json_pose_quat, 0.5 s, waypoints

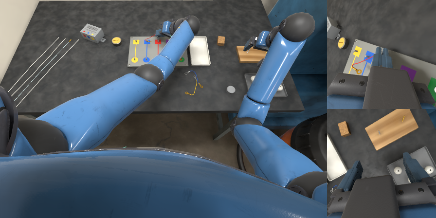R 629 -291 145, 51 -7 -86, -14 -99 0, 94. L 757 154 49, 40 69 -61, 34 -72 -60, 3. Camera 88 10 642, 39 7 -92, 17 -98 0
{"right": {"position": [0.629, -0.291, 0.145], "rotation": [0.018, 0.962, -0.066, 0.265], "gripper": 0.094}, "left": {"position": [0.757, 0.154, 0.049], "rotation": [0.361, -0.892, -0.088, -0.258], "gripper": 0.003}}

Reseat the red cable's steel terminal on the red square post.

{"left": {"position": [0.755, 0.154, 0.041], "rotation": [0.358, -0.893, -0.078, -0.261], "gripper": 0.000}}
